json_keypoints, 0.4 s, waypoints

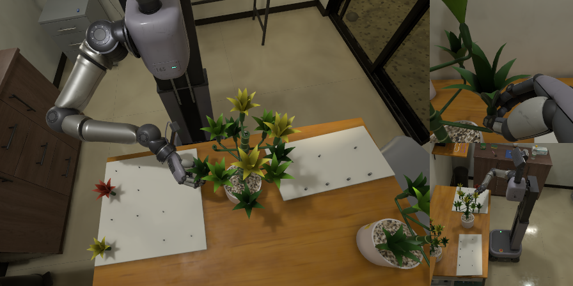R 487 71 203, 14 85 -51, 99 -14 4, 6, tips 15 31 104, 20 51 105, 6 49 105, -9 36 47. Base. Camera 712 122 807, -48 -1 -88, 14 99 -9
{"arm": {"points": [470.2, -30.9, 264.2, 474.3, 72.7, 202.2, 500.3, 68.9, 203.3], "thumb": [14.7, 30.9, 104.3], "index": [19.8, 50.5, 105.2], "middle": [5.7, 49.1, 104.8], "ring": [-8.7, 35.8, 47.0]}, "base": [0.0, 0.0, 0.000]}

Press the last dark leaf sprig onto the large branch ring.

{"arm": {"points": [471.9, -27.0, 273.2, 473.0, 76.7, 210.8, 504.0, 72.2, 211.8], "thumb": [15.4, 27.5, 104.4], "index": [20.2, 53.9, 105.3], "middle": [6.0, 52.2, 104.6], "ring": [-8.6, 35.8, 47.0]}}
